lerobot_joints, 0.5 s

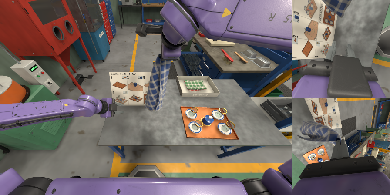R joints 153 30 67 105 76 86 -44, 511 -73 1356, 71 0 -71, 71 0 71, 3. L joints 142 64 29 136 -94 -34 -15, 451 153 1052, 44 -46 -77, -87 -2 -49, 33. Torso joints 831. Base. Head 0 50. Camera 127 0 1542, 64 0 -77, 0 -100 0
{"right_j1.pos": 152.7, "right_j2.pos": 29.6, "right_j3.pos": 66.7, "right_j4.pos": 105.2, "right_j5.pos": 76.5, "right_j6.pos": 86.2, "right_j7.pos": -44.3, "right_grip.pos": 3, "left_j1.pos": 141.8, "left_j2.pos": 64.1, "left_j3.pos": 28.6, "left_j4.pos": 136.3, "left_j5.pos": -93.7, "left_j6.pos": -34.1, "left_j7.pos": -15.4, "left_grip.pos": 35, "t1.pos": 830.8, "forward.pos": 0.0, "left.pos": 0.0, "turn_left.pos": 0.0, "pan.pos": 0.1, "tilt.pos": 50.0}

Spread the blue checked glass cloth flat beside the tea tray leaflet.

{"right_j1.pos": 149.7, "right_j2.pos": 31.2, "right_j3.pos": 64.6, "right_j4.pos": 107.6, "right_j5.pos": 73.5, "right_j6.pos": 82.6, "right_j7.pos": -41.2, "right_grip.pos": 5, "left_j1.pos": 110.2, "left_j2.pos": 63.0, "left_j3.pos": 50.2, "left_j4.pos": 134.9, "left_j5.pos": -134.7, "left_j6.pos": -27.1, "left_j7.pos": 32.6, "left_grip.pos": 32, "t1.pos": 830.8, "forward.pos": -0.1, "left.pos": 0.0, "turn_left.pos": 0.0, "pan.pos": 0.2, "tilt.pos": 50.0}
